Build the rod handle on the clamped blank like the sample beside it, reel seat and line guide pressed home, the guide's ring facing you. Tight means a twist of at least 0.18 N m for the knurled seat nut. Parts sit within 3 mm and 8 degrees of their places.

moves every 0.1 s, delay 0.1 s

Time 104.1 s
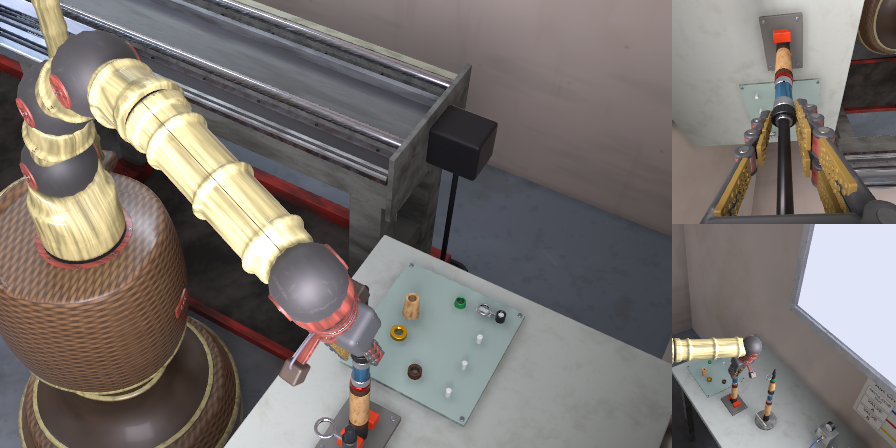C548 R506730400522592532418500557028e420659457

R497498502500539500500
R497498503500549500500
R497498503500556500500
R498498503501556500500
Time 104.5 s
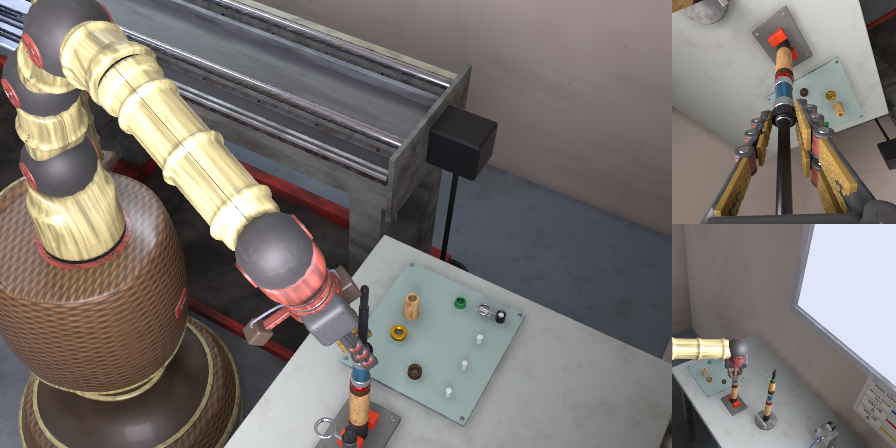C548 R505730400537592513464501593028e412651466

R498497503501552500500
R499497503501548500500
R499497503501545499500
R499497503501543499500
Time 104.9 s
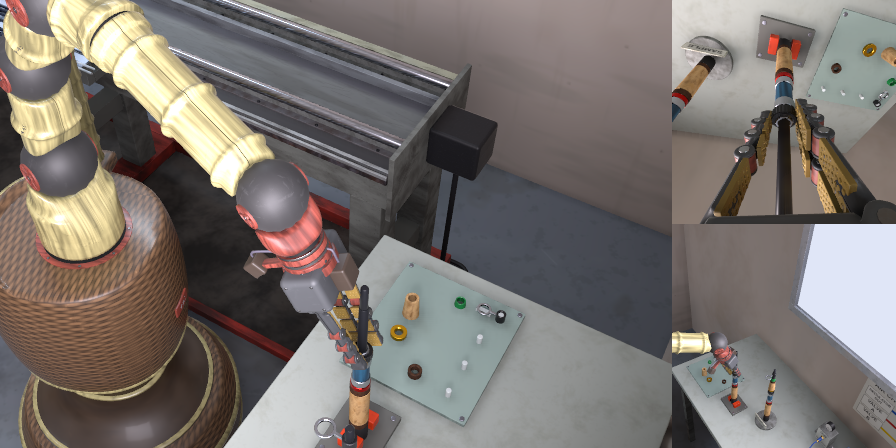C548 R505731401536592486535501594028e405645480

R499497502500543499500
R500497502500543499500
R500497502500543499500
R500497502501545499500
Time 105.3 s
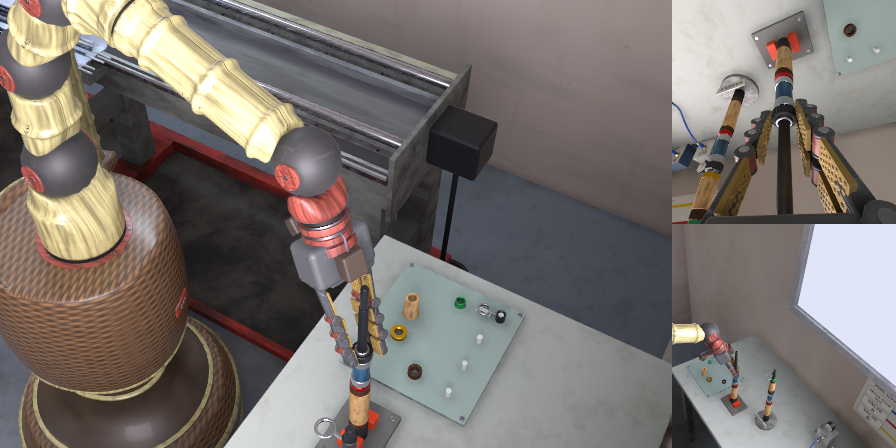C548 R506731402519592466586501550028e408645484

R500497501500548499500
R501497501500552499500
R501497501500555498500
R501497500499556498500
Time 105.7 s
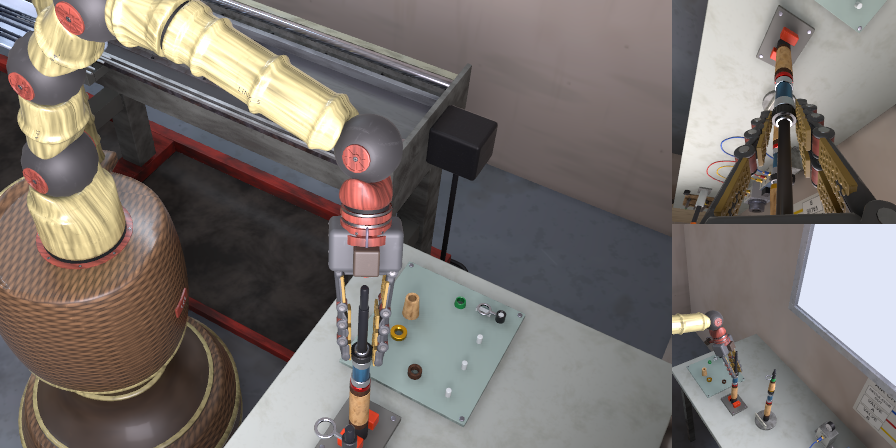C548 R506731402495592462599501490028e418649482

R500497500499556498500
R500497500499556498500
R500497499499556499500
R499498499499553499500
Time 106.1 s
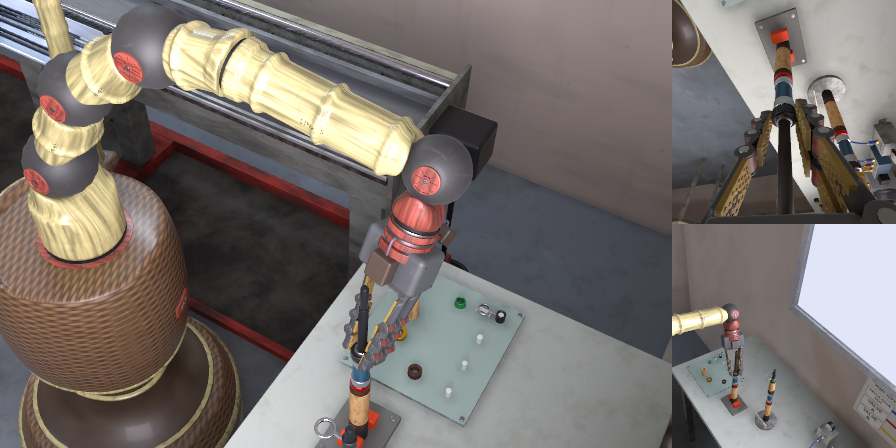C548 R507731401469592477561501421028e435660472

R499498499498544499500
R499498500498532499514
R499498500499518499500
R498498501499507499500
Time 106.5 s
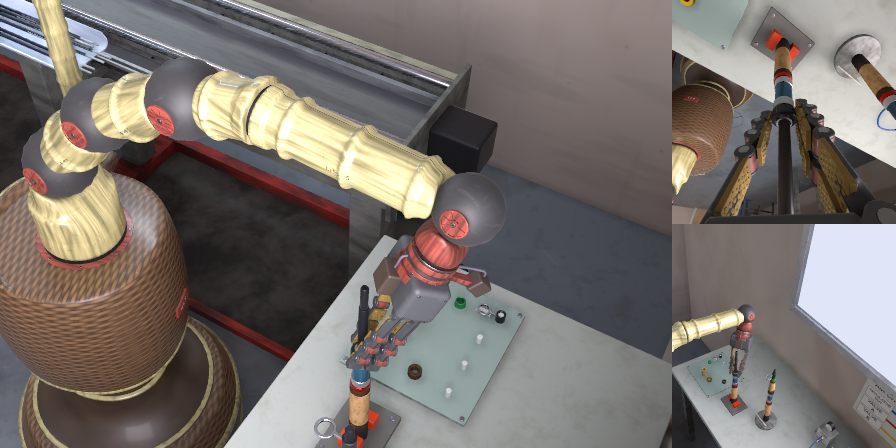C548 R507731401461592497509501400028e446673461

hold
R499499502499500500500
hold
hold
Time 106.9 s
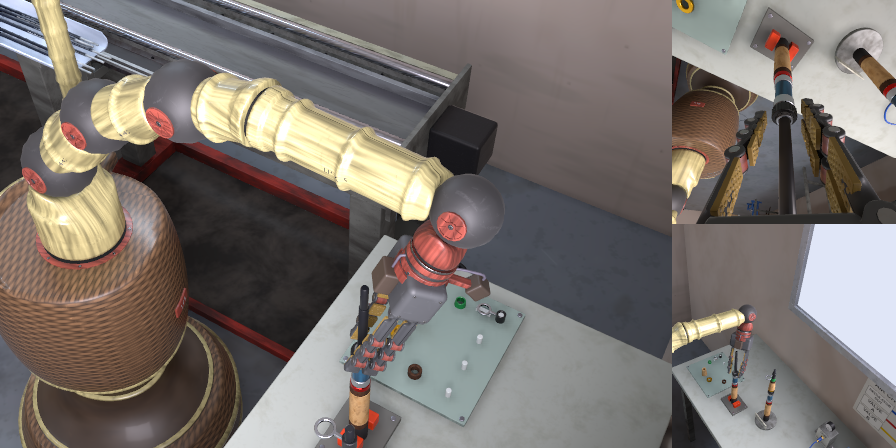C548 R507730401461592498506500400042e446674460

hold
R499498501
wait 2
R499499502500498500500
R499498502500489500500
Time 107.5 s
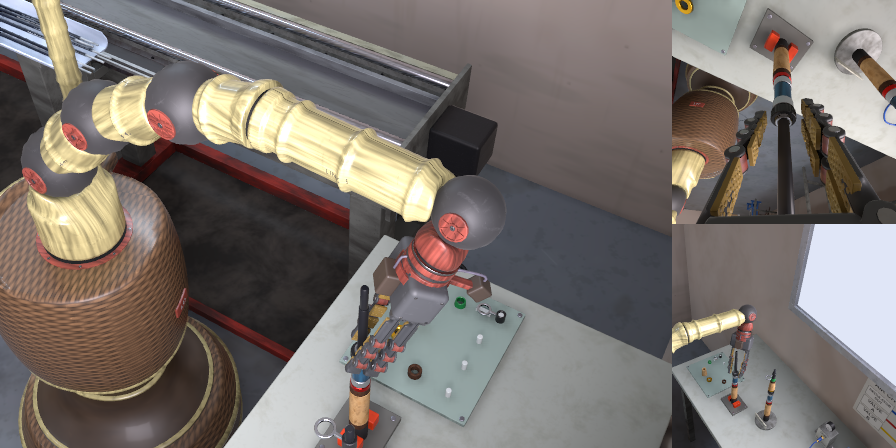C548 R507730400461592497506500400042e446674460

R499498503500476500500
R498497504500461500500
R498497504500450500500
R497496503499445500500
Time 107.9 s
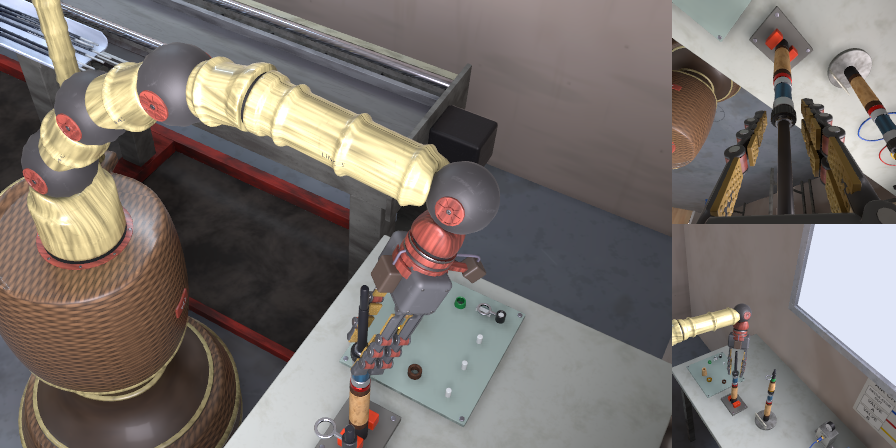C548 R507731401465592483545501411042e439664469

R497497502499444500500
R497498502500443500500
R498498502500443500500e459472521
R498498501500445500500
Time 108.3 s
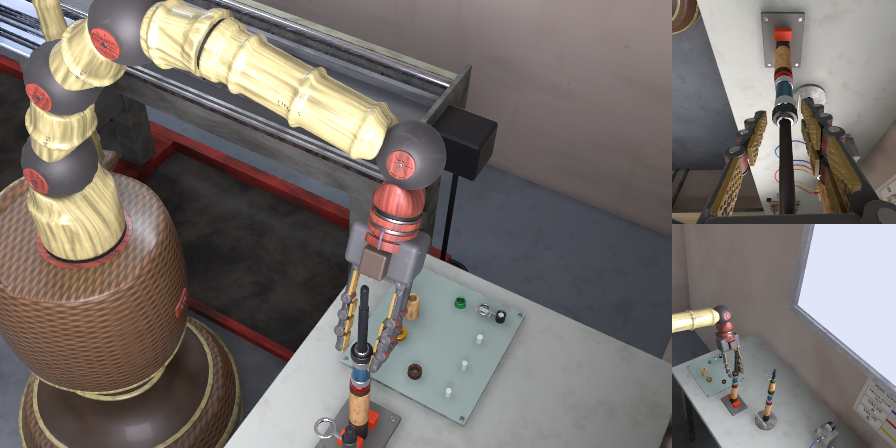C548 R506731402485592464592500461042e426653478

R497497500500446500500
R497499500500450500500
R497498499500454500500
R498499500501456500500
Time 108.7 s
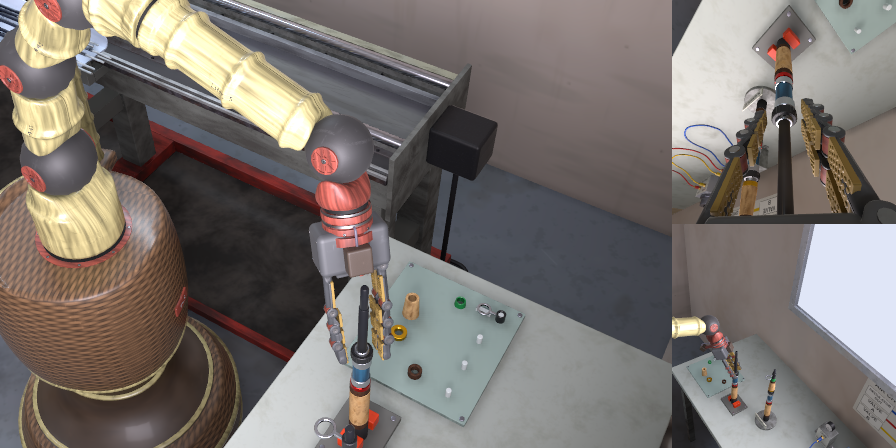C548 R506730402517592464590500543042e408644485

R498498499501457500500
R498498499500458500500
R498498499500457500500
R499499499500456500500
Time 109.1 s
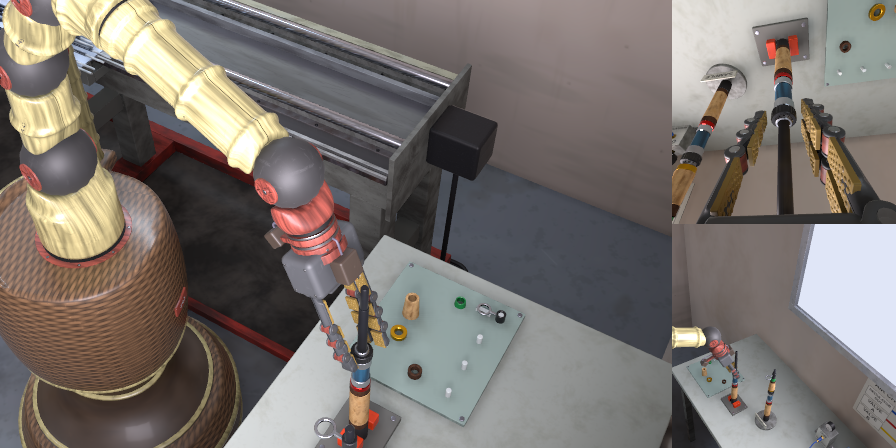C548 R505730401534592481549500587042e404644481

R499498499500454500500
R499499500500451501500
R499499500500447500500
R500499499500445500500
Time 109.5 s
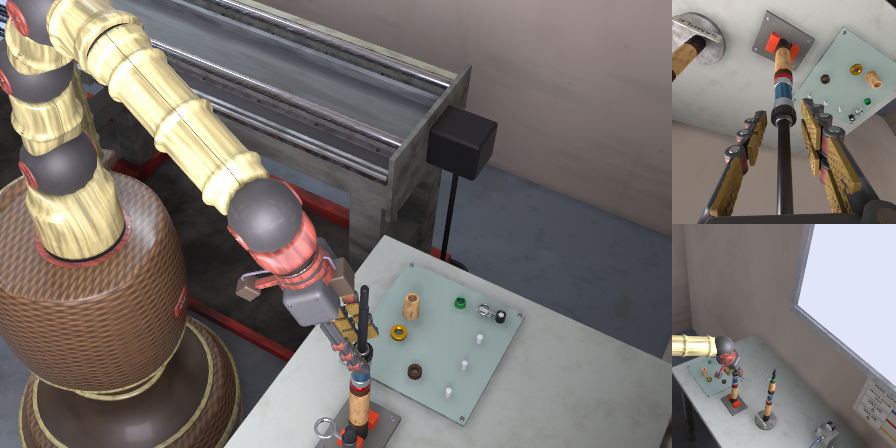C548 R505730401538592506484500599042e409649470

R501499499500445500482
R501499500500454500500
R500499502500466500500
R499498503499481500500
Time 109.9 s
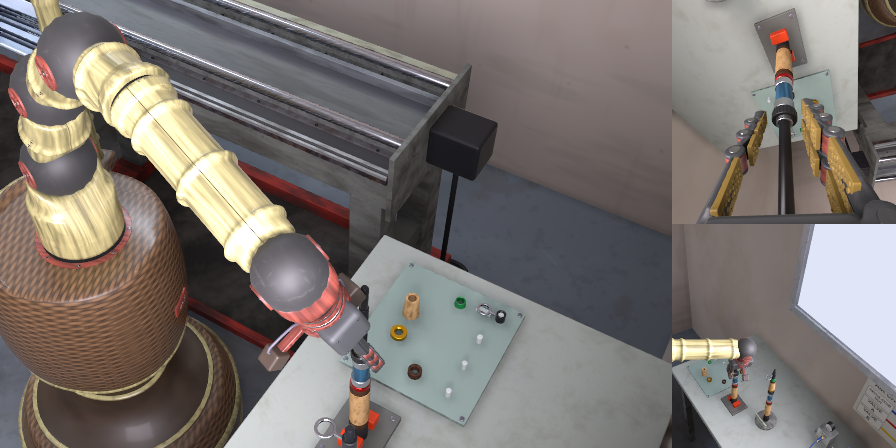C548 R506731399526592530424500565039e420658457

hold
hold
hold
R498498502500501500494
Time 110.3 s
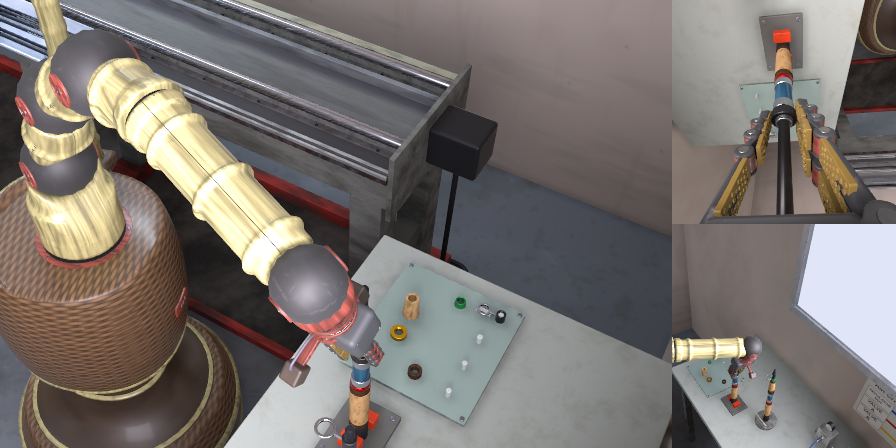C548 R506731400522592532417500556029e421659456

hold
hold
R498498502500511500500
R497498502500525500500
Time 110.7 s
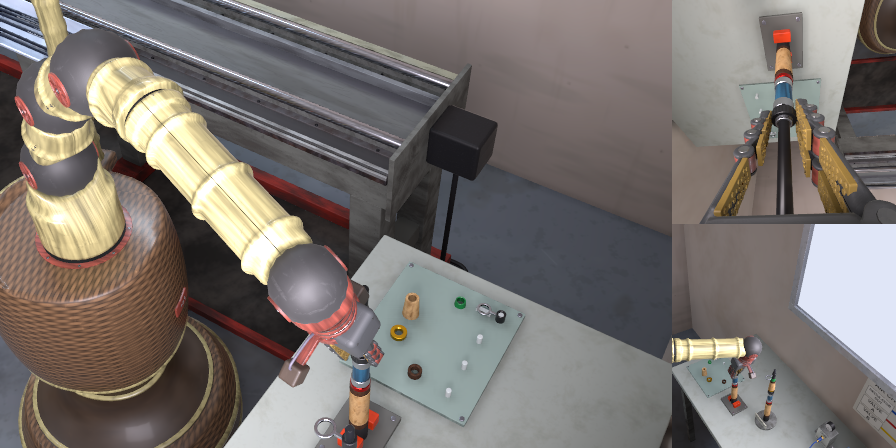C548 R506731400522592532418500557028e420659456

R496497502500540500500
R496497503500550500500
R497497503500555500500
R497497504501555500500
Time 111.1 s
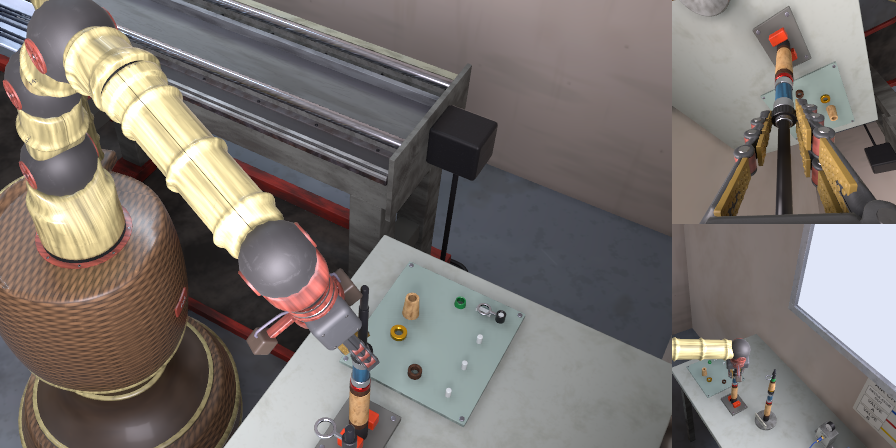C548 R505731400536592517455501590028e412651467

R498497504501552500500
R498497504501548500500
R498497503501545500500
R499497503501543499500
